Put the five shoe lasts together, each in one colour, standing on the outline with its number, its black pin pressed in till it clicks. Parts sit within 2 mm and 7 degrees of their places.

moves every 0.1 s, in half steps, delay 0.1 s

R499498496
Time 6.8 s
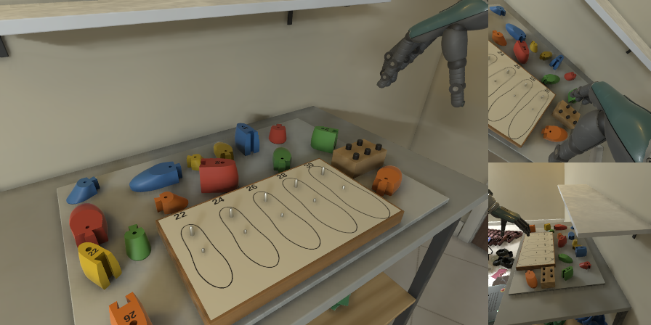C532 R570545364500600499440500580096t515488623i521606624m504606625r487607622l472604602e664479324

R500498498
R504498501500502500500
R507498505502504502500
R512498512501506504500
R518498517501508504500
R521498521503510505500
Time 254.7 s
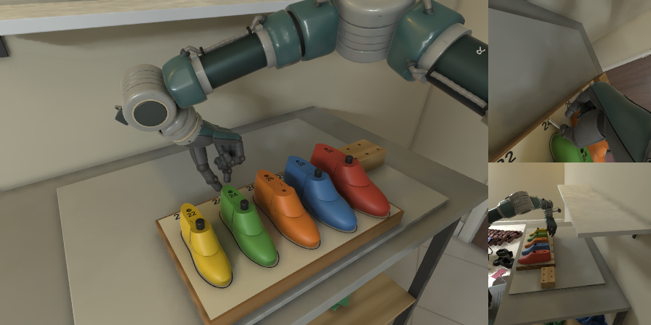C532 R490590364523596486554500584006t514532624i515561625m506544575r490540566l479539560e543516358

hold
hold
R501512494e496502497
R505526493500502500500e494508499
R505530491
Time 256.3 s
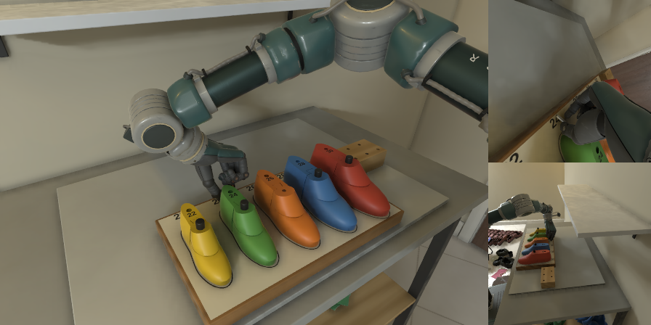C532 R491597363523596486555499584000t515537624i516559626m506543574r490540566l479539560e542519358

R499506496498500502500t500504500
Rt500504500
R499504494t500502499i502490497
R499500494t500505498i502487496m500500498r500501498l500500498
R499494494m500500497r500500497
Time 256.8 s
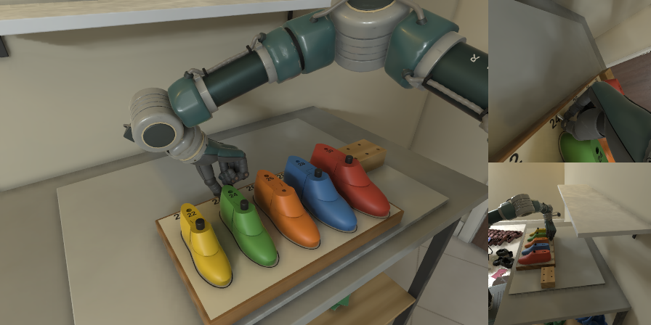C532 R491597363522596486555500583000t515541625i516557627m506543574r490540566l479539560e543519359

R498488498t501508497m500500497r500500497l501500497
R500484502t501506498i502492497m500500497r500501498l501501498
R497482506t501506498i501492497m500500497r500501498
R497484508t501507498i501491497m500500497r500501498l500501498
R497490504t501509497i501490496m500500497r500501498
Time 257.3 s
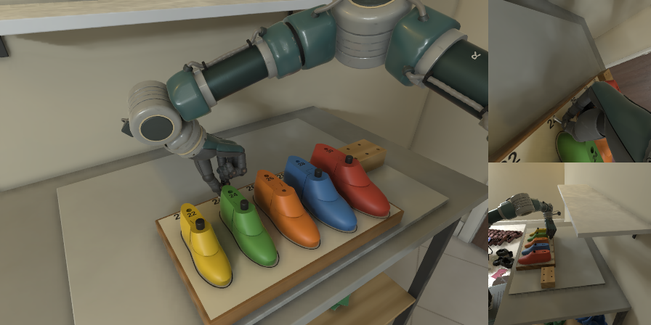C532 R491594364522596485555500583000t515541624i517550625m506544570r490541562l479540556e543518358

Rt502511496i502488495r499501498l500501498
Rt502512496i502487495m500501498r499501498l500501498
Rt502513495m500501498r500501498
R500500498500500498500i502486494l500500499
R503500494501494494500t502508497i502493497m500499501r500499501l501499501
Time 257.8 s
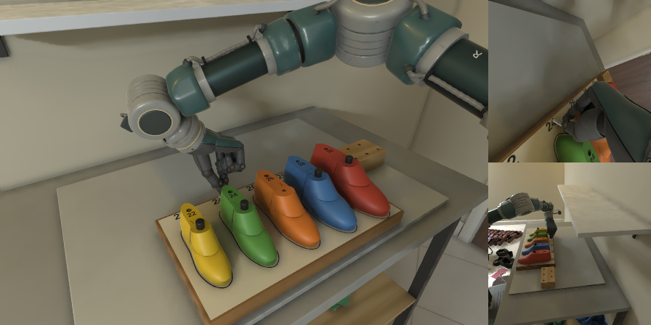C532 R490593365522596485555500584000t514540624i517550625m506544566r490542559l478541553e543518358

R505504493499488490500t501498499i500504500m500499505r500500503l500500502
R507506491500486488500t501492500i499512501m500500506r500498506l501498504
R507510493499488490500t501491501i499511501m500500506r500500504l501497504
R503512494499492494500m500499504r500500502l501498503
R501514496t500498500i499503500m500500502r500500502l500500502
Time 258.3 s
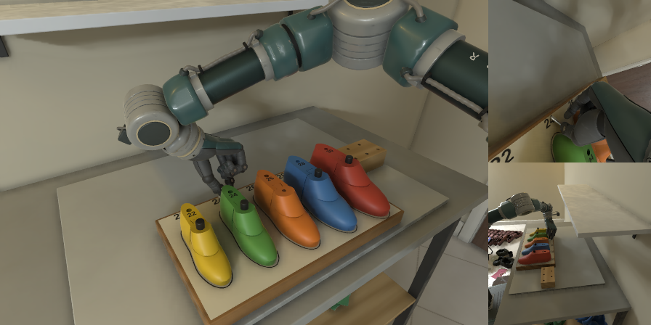C532 R492595364531594487547497588003t515534624i516559626m506544572r490541563l479539557e542519357

R501512496m500500501
R501510496
R501506496r500499501
Rt499499501l500500501
hold
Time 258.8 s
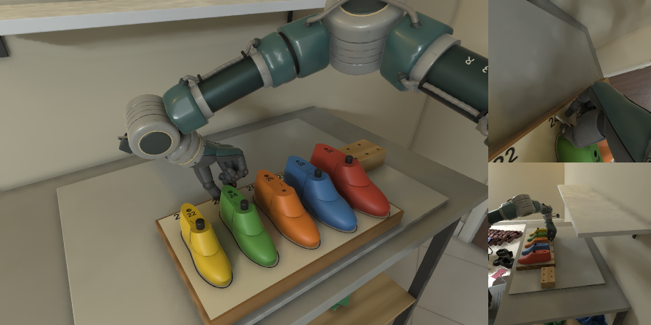C532 R492597363532594487546497589004t515534624i515562626m506543574r490540566l479539560e541520358

R500502498
hold
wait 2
R501500494t500504500i500495500
R501498494
Rt501504500i501495500
